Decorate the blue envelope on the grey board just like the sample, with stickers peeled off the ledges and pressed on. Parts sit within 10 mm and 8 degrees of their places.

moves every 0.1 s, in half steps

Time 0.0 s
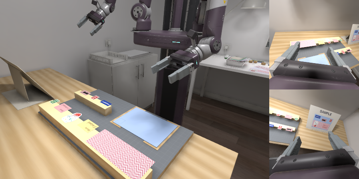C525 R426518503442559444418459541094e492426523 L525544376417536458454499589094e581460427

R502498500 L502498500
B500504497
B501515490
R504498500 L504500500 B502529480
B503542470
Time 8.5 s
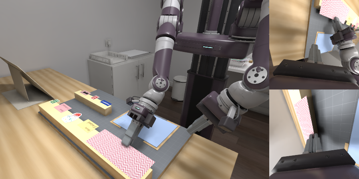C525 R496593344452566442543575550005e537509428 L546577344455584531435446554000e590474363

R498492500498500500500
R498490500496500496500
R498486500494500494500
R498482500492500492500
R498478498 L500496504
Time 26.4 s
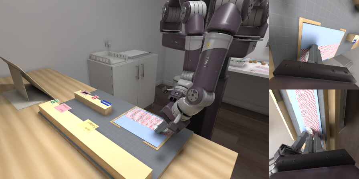C525 R538599384452566442544575550007e563494434 L526602373455584531435445553000e571491375

R506498512
R514498520
R520492524e516494518
R514484524500500500525
R486472522
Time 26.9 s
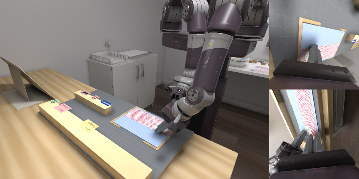C525 R541597389453566442544575550022e566493437 L526602373455584531435445553000e571491375

R454462521 L502504504
R424456519 L506492510
R408456521 L510482518
R400460523 L518484530
R398466523 L526496538
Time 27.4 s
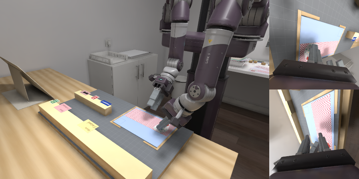C525 R519586394453567442544574550032e551482441 L529600377455584531435446553000e572487377

R396476521 L520510530
R394486521498500500500 L508518514
R390494521 L502514504
R392498521
R392500521
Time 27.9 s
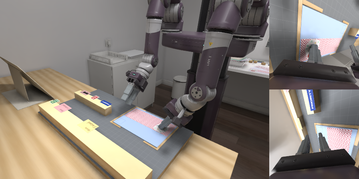C525 R490584400453566442544575550032e529480448 L531602379455584531435446553000e572488378

R392500521
R392500519
R392500519500502500500 L502504502
R394500519 L504492506
R394498519 L510480512
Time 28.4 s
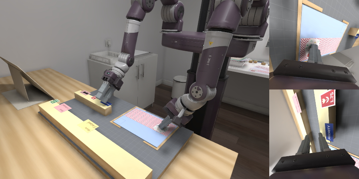C525 R461585405453566442544575550032e511483456 L531601380455584531435446553000e572488378

R394498521 L518484522
R394498521 L524498530
R396502519498500500500 L518512522
R400506517 L510518510
R416510515 L504514502
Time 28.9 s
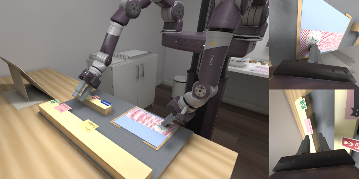C525 R433586410453566442544575550032e496490462 L535602384455584531435446554000e573487379

R432510513
R452508507
R470504502
R486500500
hold
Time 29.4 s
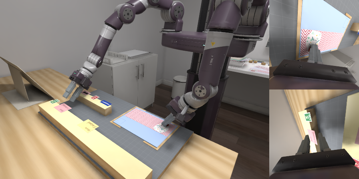C525 R423588412453566442544575550032e490496464 L535602384455584531435446553000e573487379

hold
hold
hold
R504498498
R504498496
R504498496
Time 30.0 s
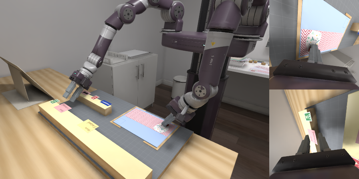C525 R424588411452566442544575549032e490496464 L535602384455584531435445553000e573487379

hold
hold
hold
R492502494502500500500 L502490498
R482506490502500502500 L500474492
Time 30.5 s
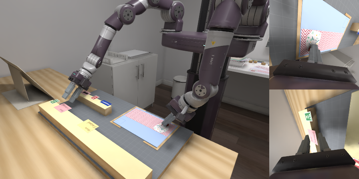C525 R422589410452567442544575550032e490497464 L535601384455584531435446553000e573486379

R480508488502500502500 L482460482
R484508490502500502500 L464458476
R490510490 L450470477
R494510492 L450484479
R498504494 L460492482
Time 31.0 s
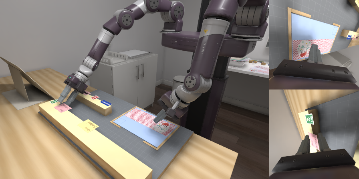C525 R418592408452567443543575551032e488502462 L524594378455584531435446554000e570481379

L472494488
R502496500 L488494496
L498496500
L502498500
R504498502500500500468
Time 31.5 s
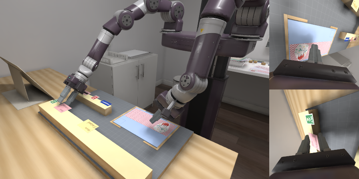C525 R418591407452567443543575551032e488503462 L521593377455584531435446554000e569482380

hold
hold
R496494494
R500502496502500502500
R500498498508500510500
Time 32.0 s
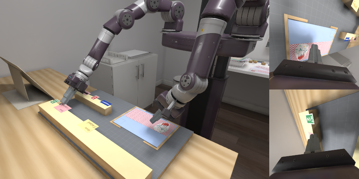C525 R419591408451567443543575551000e488502462 L521593377455584531435446554000e569482379

R500494498514500518500
R500492498518500522500
R498490498516500520500
R498486498506500508500
R496480498496500498500
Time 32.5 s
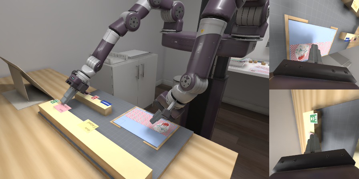C525 R418589407443566451533573560000e496504461 L521593377455584531435446553000e569482379

R498482498494500496500
hold
hold
hold
R502496502
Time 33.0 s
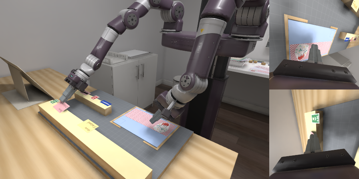C525 R418588407444566450534574558000e494502461 L521593377455584531435446554000e569482379

L504498500
hold
L504498500
hold
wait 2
R502484498496500494500
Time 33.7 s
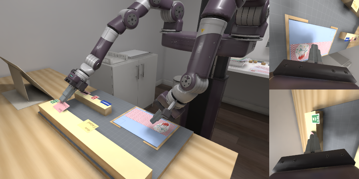C525 R418588407444566450534574558000e494502461 L521593377455584531435446554000e569482379

R502468496490500490500
R514454496486500484500
R534452496486498482500
R566466497
R596486499496500496500 L504498500
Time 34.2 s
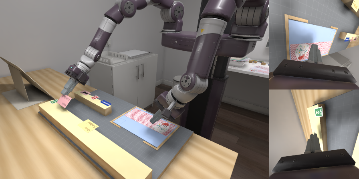C525 R424579407451567443542575551000e492488461 L521593377455584531435446554000e569482379

R610498499
R612500501
R612502501
R610502501502498500500
R608502501
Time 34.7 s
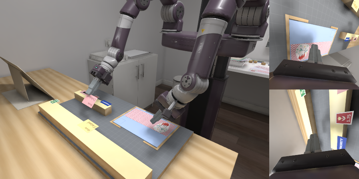C525 R453579407451566443543575551000e508480460 L522593377455584531435446554000e569482379

R608502501
R610502501500500500500
R610502501
R610500501
R610502501
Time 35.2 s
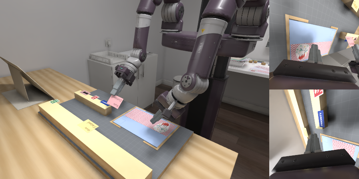C525 R481579406451566443543575551000e522476456 L522593377455584531435446554000e569482379

R604510501
R594518503
R574532503e533524454 Le502502500
R550542501e517536452
R528540502502498500500
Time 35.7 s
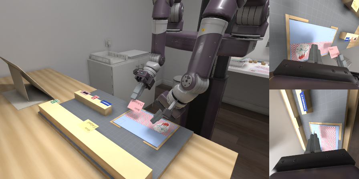C525 R503586406452567443543575551000e534480446 L522593377455584531435446554000e569482379

R514528502
R506512502500500500500
R504504504
hold
hold
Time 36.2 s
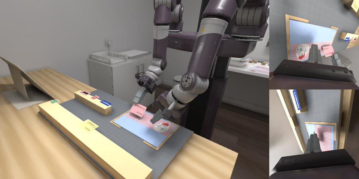C525 R504590407452567443543574551000e535483445 L522593377455584531435446554000e569482379

hold
hold
R500498502
hold
R500498502
R500498502
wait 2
R504514498498500500500 L486502514
R508528496496500500500 L468504528
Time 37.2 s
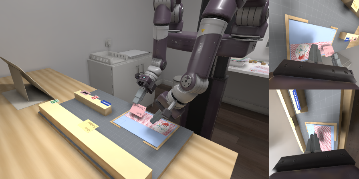C525 R504591406452567443543574551000e534485445 L521593378455584531435446553000e568483380

R508532500 L446508545
R508528506 L433510557
R506524510 L439514561
R506518510 L453516555
R506510504 L468518542500500502500
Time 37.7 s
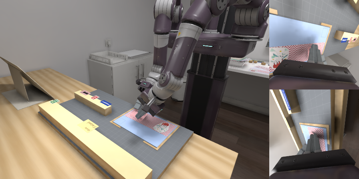C525 R506599407452566442543575550000e535492444 L506597391456584531435446554000e559488390

R504502502 L484520530
L494520520
R502498502500500500510 L502518514
R502500502500500500508 L504512508
L504508504
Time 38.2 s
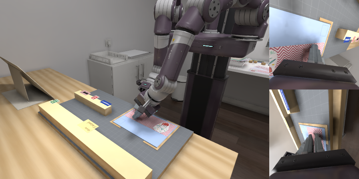C525 R506599407452566442543575550006e535493444 L504602396455584531436445554000e558492394

R500498500 L504506502
hold
hold
hold
hold
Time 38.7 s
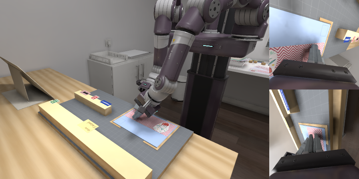C525 R506599407452566442543575550006e535493444 L504602396455583531436445553000e558493393

hold
R508498510
R516496520500500500518
R518486526
R512480530
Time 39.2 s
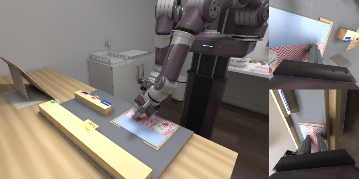C525 R508598410452566442543575550024e537492444 L504602396455583531436445553000e558493393

R478468530
R442462537 L504504502
R418460543 L504494506
R411462545498500500500 L508482510
R409466547 L512486518
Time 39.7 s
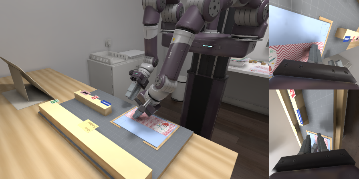C525 R493589420452566442543575550024e522483455 L504601396455584531435445553000e558491394

R409472549 L516498524
R405482549500500500500e425486559 L514512520
R403492547 L506516506
R403498547 L502512500
R405500547500502500500
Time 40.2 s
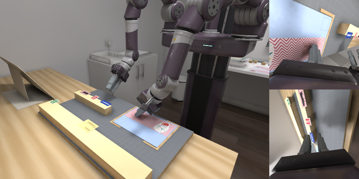C525 R468585433453566441543575550024e503480471 L506602400455584531436445554000e558491395

R407504547
R411506545
R422508539
R438508531500500500500
R458508522
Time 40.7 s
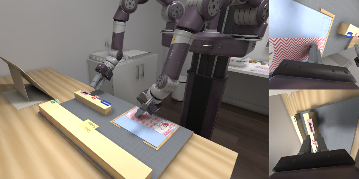C525 R447587444453566442543575550024e493484483 L506602400455584531436445553000e558491395

R474506514
R488502506
R496498502
hold
hold
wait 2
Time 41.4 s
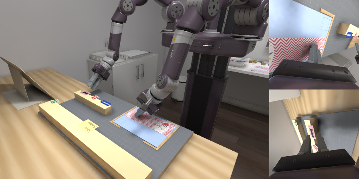C525 R441589446453566442543575550024e491486484 L506602400455584531436445553000e558491395

R504496496
hold
R502498498
hold
hold
R494504496 L500492506
